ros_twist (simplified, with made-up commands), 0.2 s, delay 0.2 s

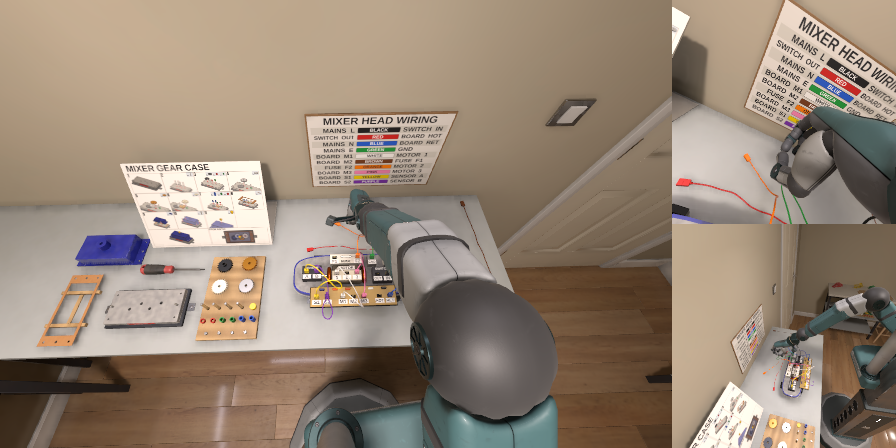R 49 670 202, -19 15 -97, 28 96 10, 0, tips 18 38 105, 19 55 106, 6 44 74. Base. Head 82 58. Camera -50 241 855, 7 52 -85, 99 -14 0

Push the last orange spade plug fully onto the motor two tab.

twist: {linear: {x: 0.000, y: 0.098, z: -0.199}, angular: {x: -0.07, y: 0.21, z: -0.27}}
gripper: {position: 0.002}
thumb: {thumb_x: 0.000, thumb_y: 0.000, thumb_z: 0.000}
index: {index_x: 0.000, index_y: 0.000, index_z: 0.000}
middle: {middle_x: 0.000, middle_y: 0.000, middle_z: 0.000}
cmd_vel: {linear: {x: 0.000, y: 0.000}, angular: {z: 0.00}}
head: {pan: 0.00, tilt: 0.00}
